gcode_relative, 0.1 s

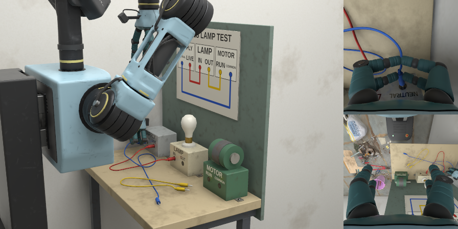R 284 15 477, 0 0 -100, 0 100 0, 112, tips 19 -66 131, 19 66 131, -19 66 131, -19 -66 131. L 483 533 29, -8 0 -100, 19 98 -1, 0, tips 19 5 107, 19 -5 107, -19 -11 107, -19 10 107. Base. Camera -308 -1123 635, 49 84 -25, 86 -50 0

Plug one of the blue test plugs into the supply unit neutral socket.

T2 M100 (thumb) 0.0 8.5 4.5
T2 M100 (index) 0.0 -9.5 6.5
T2 M100 (middle) 0.0 -7.5 6.0
T2 M100 (ring) 0.0 7.8 6.1
